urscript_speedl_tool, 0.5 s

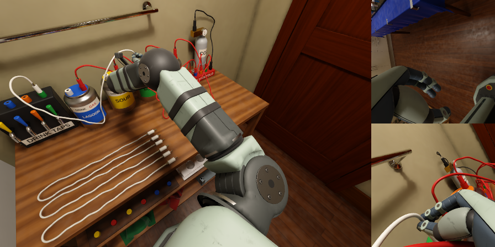R -224 337 679, -58 8 81, 82 0 58, 2, tips 18 31 105, 22 45 106, 8 47 106, -8 36 47. L -345 340 -376, 42 81 42, -23 -35 91, 27, tips 13 -20 104, 20 -59 105, 5 -59 106, -8 -34 55. Base. Head -51 50. Camera 583, 0 77 64, 100 0 0

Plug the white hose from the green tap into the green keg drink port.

speedl(in_tool([0.031, 0.003, -0.002, 0.00, 0.00, 0.00]), a=5) # right
rq_move(222) # right
set_thumb([-0.006, -0.069, 0.023]) # right
set_index([0.011, 0.058, 0.014]) # right
set_middle([0.003, 0.046, 0.012]) # right
set_ring([0.000, -0.002, 0.011]) # right
speedl(in_tool([0.000, 0.001, 0.000, 0.00, 0.00, 0.00]), a=5) # left
rq_move(169) # left
set_thumb([0.000, 0.000, 0.000]) # left
set_index([0.000, 0.000, 0.000]) # left
set_middle([0.000, 0.000, 0.000]) # left
set_ring([0.000, 0.000, 0.000]) # left
set_base([0.000, 0.000, 0.002])
set_head([0.00, 0.00])
